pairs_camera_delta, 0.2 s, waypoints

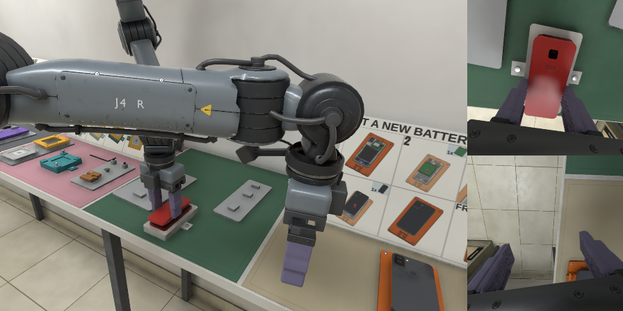R 90 134 409, -6 90 42, 26 -39 88, 94. L -165 130 694, 0 91 42, 89 19 -42, 49. Base. Camera 470, 6 -90 -43

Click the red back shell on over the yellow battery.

R: position x=+0 y=+0 z=+0 | L: position x=+1 y=+2 z=+1 rotation rx=-0.1 ry=-0.2 rz=-0.2 grip=-9 | base forward=+0 left=+0 turn_left=+0.0
